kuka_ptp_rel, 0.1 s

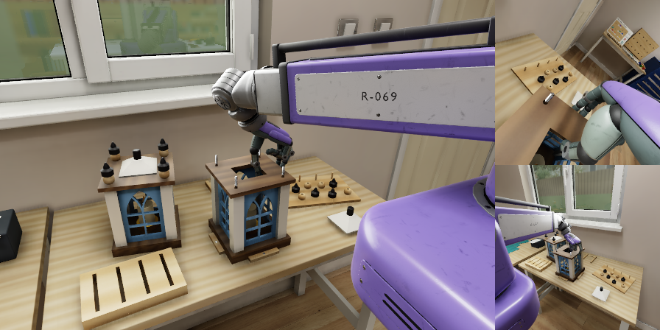R joints -22 80 46 -34 -93 112, 553 91 197, 1 2 -100, 5 -100 -1, 47, tips 15 14 122, 24 77 123, 6 77 123, -8 28 66, -18 30 59. Torso joints 708. Base. Camera -79 421 550, 82 -35 -44, -39 -92 1

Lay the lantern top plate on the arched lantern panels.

PTP_REL {A1 0.04, A2 0.26, A3 -0.7, A4 -0.01, A5 -0.20, A6 -0.18}
GRIP(50.9)
SET_thumb({thumb_x 0.1, thumb_y -2.1, thumb_z 0.4})
SET_index({index_x 0.1, index_y 3.2, index_z 0.0})
SET_middle({middle_x 0.0, middle_y 2.3, middle_z 0.0})
